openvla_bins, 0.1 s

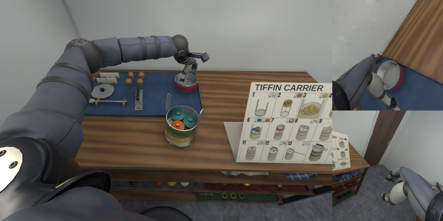R 556 305 22, 18 40 90, 85 -52 6, 26, tips 15 26 124, 24 67 125, 6 67 125, -10 40 66, -21 39 59. L 110 -168 721, 0 67 75, -51 64 -57, 96, tips 15 30 113, 21 -124 113, 4 -124 114, -12 -125 109, -29 -120 89. Head 30 49. Camera 542, 0 -66 -75

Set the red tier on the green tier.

128 128 128 128 128 128 69 128 128 128 128 128 128 128 128 128 128 128 128 128 128 128 129 122 136 128 128 128 255 128 128 128 128 128 128 128 128 128 128 128 128 128 128 128 128 128
